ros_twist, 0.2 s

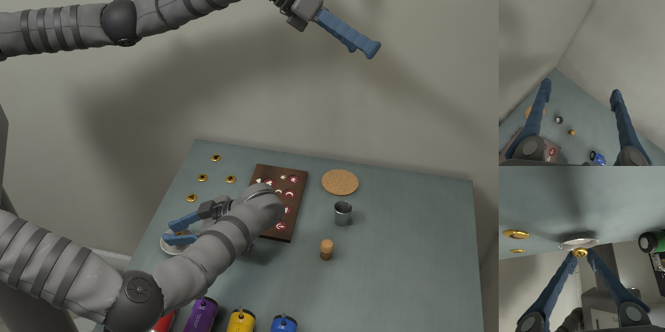R 408 -118 842, -71 43 -56, -52 -85 0, 20. L 840 -87 1219, 72 -43 -54, -20 -88 43, 124. Camera 397 -875 1724, 18 71 -68, 96 -28 -3

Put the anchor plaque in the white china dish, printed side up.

right_twist: {linear: {x: 0.000, y: 0.000, z: -0.030}, angular: {x: 0.00, y: 0.00, z: 0.00}}
right_gripper: {position: 0.018}
left_twist: {linear: {x: 0.000, y: 0.000, z: 0.000}, angular: {x: 0.00, y: 0.00, z: 0.00}}
left_gripper: {position: 0.124}
